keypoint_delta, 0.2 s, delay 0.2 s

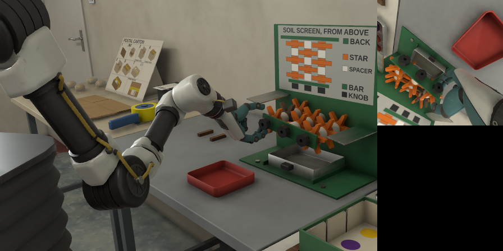R 160 333 1076, 82 1 57, 0 100 -1, 48, tips 15 17 124, 23 82 125, 6 77 125, -10 40 66, -22 39 60. Base. Camera 480, -2 30 95, 100 8 0

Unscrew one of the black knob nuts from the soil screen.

R503515495509506487492493513t500502500i501493500m500498500l500500500
